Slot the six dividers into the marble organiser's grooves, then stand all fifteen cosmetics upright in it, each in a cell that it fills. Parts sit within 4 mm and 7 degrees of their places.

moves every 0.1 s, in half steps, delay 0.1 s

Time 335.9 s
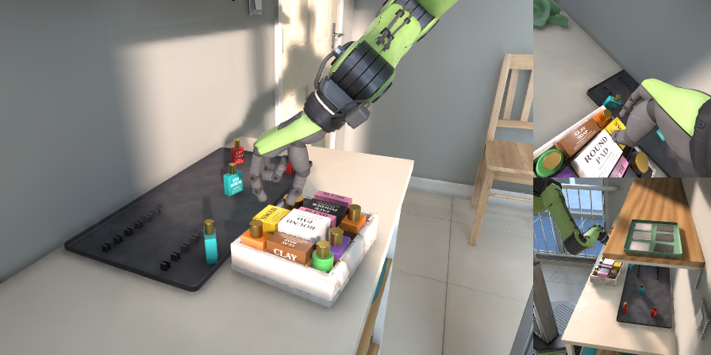C525 R503570383495600503403494525016t515525624i515569625m507543574r490541566e568508438

R449496518502538504500
R447494519502538504500
R449492518500538504500
R453492518500538504500
R457494521499538503500
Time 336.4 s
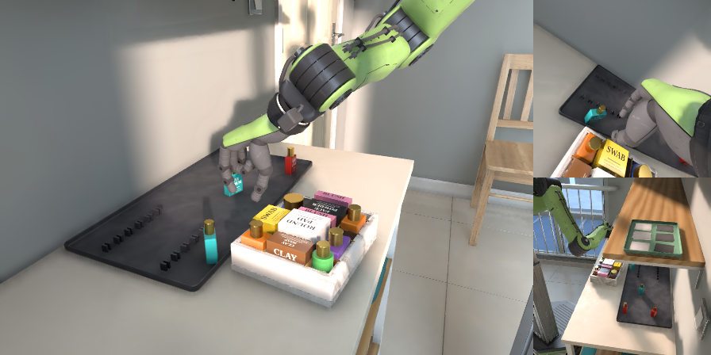C525 R490569387493600506418491556016t515525624i515569625m507543574r490541566e562517427

R463496521499538503500
R467500519498538501500
R475504518498538501500
R481510517497538499500
R488514516497538499500
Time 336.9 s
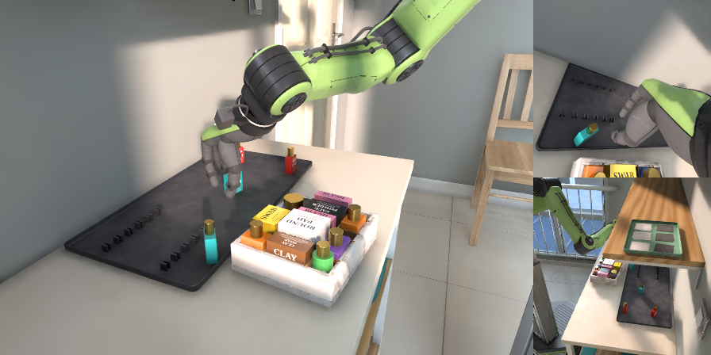C525 R482570392495600506442492581016t515525624i515569625m507543574r490541566e555521418

R495516513497538497500
R500516509498532496500
R501514506499524498500
R502508504499514498500
hold
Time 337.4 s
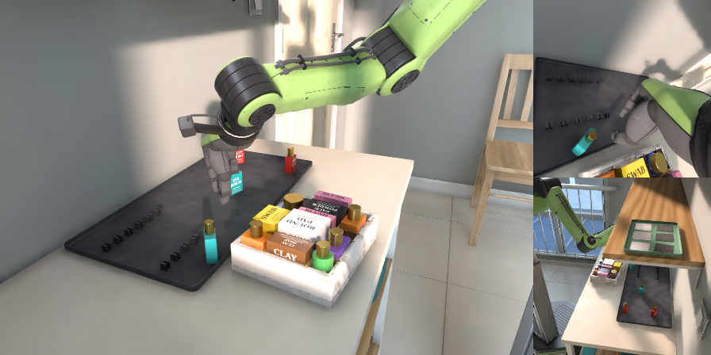C525 R481574394498600505464495593016t515525624i515569625m507543574r490541566e552524411

hold
R500500500
B501500501
B504500508
B509500517
B511500521
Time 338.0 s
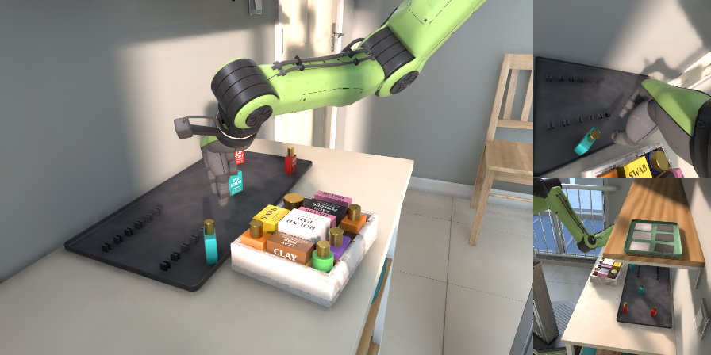C525 R479574390498600505462495592016t515525624i515569625m507543574r490541566e550524408

B507500514
hold
hold
hold
hold
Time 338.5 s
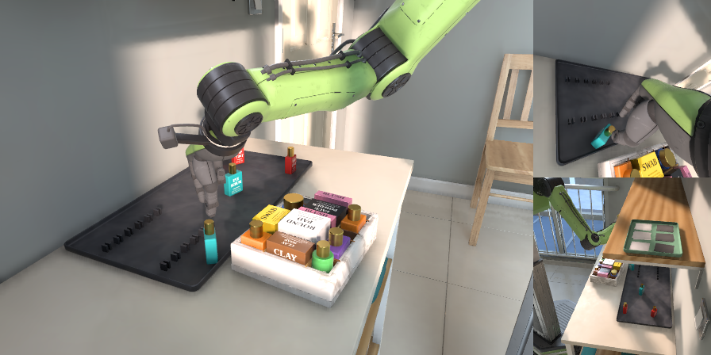C525 R477574385498600505460495591016t515525624i515569625m507543574r490541566e547524405

hold
R498524496497498499500
R499542498495496498500
R500542500495496498500
R500528500t500504500i500497500
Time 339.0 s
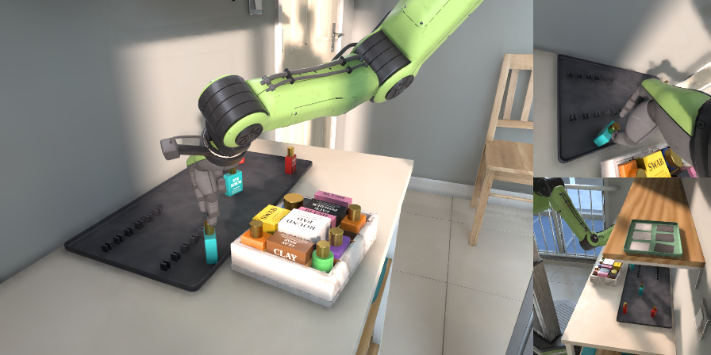C525 R477581385500600502458498591016t515525624i515569625m507543574r490541566e548525404

R499518498497498499500t500505500
R500514500i500497500
Rt500504500i500496500
Rt500504500
Rt500504500i500496500
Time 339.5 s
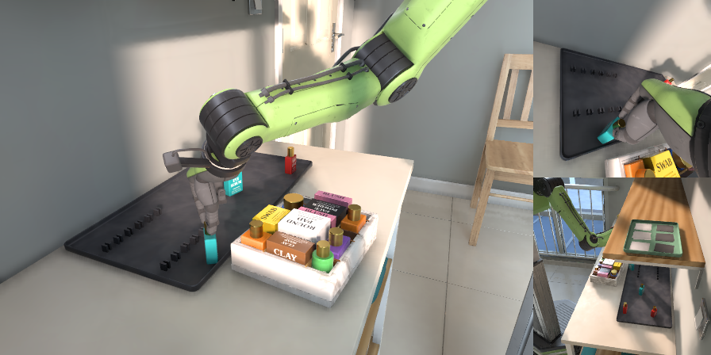C525 R477584385500600501457499590007t515532624i515564625m507544574r490541566e549526403

Rt500504500i500496500
Rt500504500i500496500
Rt500502499i500498499
Rt501506498i501494498m500500499r500500498
Rt501510497i502490497m500500497r500500497
Rt501511496
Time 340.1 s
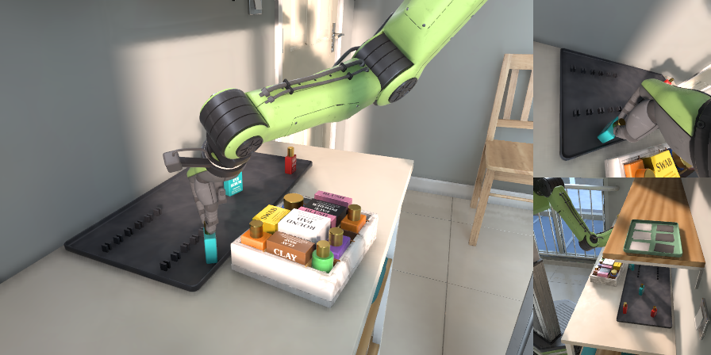C525 R477584385500600501457499590003t515534624i516561625m507544573r490541565e549526403

R501492497i502490497m500500497r500500497
R501486497t501511497i501490497m500500497r500500497
R501478497503500501500m500500497
R502470499503500501500m500500497r500500497
R501460497505500502500
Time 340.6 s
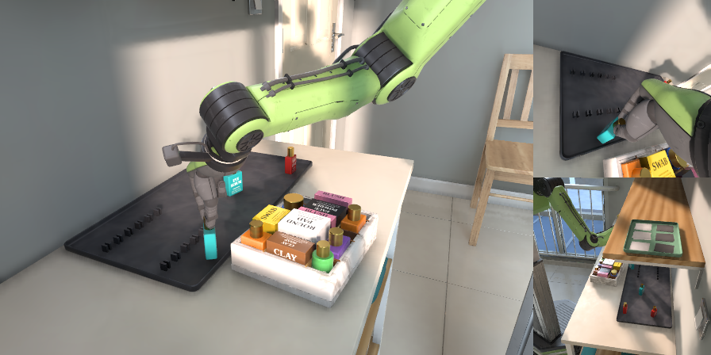C525 R477579384499600502457498590002t515535624i516561625m507544568r490541560e548525404

R501450497505502502500m500500497r500501497
R500446496505502502500
R499446494504500500500m500500497r500501498
R501446493506500499500
R502448495504498500500
